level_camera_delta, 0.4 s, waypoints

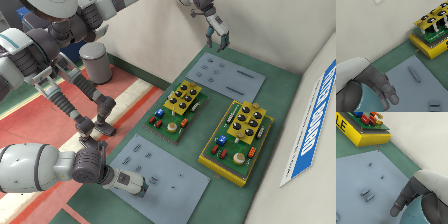R -117 866 250, 2 100 -1, 97 -2 -23, 25, tips 21 26 154, 22 89 155, 9 54 93. L 267 746 974, 1 100 -1, -84 1 54, 29, tips 22 -33 153, 34 -82 155, 9 -83 154. Base. Camera 1721, 1 81 58, 100 -2 0

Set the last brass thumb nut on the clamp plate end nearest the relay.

R499520499500500500486t501510500i502490500m500500500 L500499499500500500501t500500500i500500500m500500500 B500500500
